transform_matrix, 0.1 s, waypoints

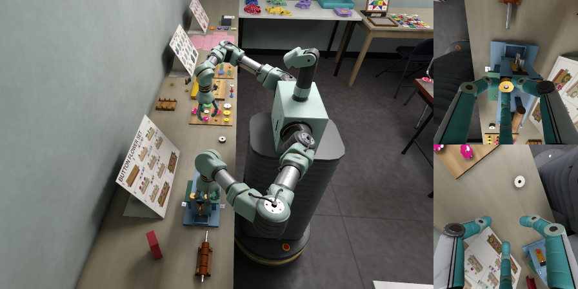R 443 -125 235, 1 -2 -100, -50 87 -2, 57, tips 0 -37 147, 31 18 147, -32 19 147. L 390 329 164, 4 -9 -100, 81 59 -2, 21, tips 0 20 146, 14 -11 145, -16 -9 146. Base. Camera 311 928 1056, 5 -71 -70, -100 -7 0
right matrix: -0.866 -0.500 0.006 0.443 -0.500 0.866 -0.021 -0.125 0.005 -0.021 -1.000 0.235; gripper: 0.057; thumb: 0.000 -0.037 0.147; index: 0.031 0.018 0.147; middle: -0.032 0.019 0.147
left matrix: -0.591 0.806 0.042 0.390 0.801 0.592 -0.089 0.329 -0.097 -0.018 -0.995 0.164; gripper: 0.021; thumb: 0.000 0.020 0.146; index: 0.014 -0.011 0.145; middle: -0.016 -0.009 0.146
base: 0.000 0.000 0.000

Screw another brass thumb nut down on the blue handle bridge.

right matrix: -0.866 -0.501 0.006 0.443 -0.501 0.865 -0.021 -0.125 0.005 -0.021 -1.000 0.235; gripper: 0.058; index: 0.032 0.018 0.147
left matrix: -0.054 0.997 0.048 0.390 0.995 0.058 -0.085 0.330 -0.088 0.043 -0.995 0.165; gripper: 0.007; thumb: 0.000 0.012 0.143; index: 0.010 -0.001 0.142; middle: -0.006 -0.006 0.141
base: 0.000 -0.001 0.001
